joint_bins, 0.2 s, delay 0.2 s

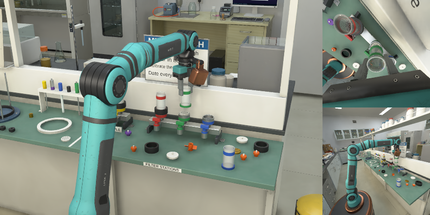R joints 11 10 83 0 87 112, 749 -132 211, 0 0 -100, 84 -54 0, 43. Camera -781 -561 796, 87 31 -38, 33 -94 -1

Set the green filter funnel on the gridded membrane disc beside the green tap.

128 128 128 128 128 128 91
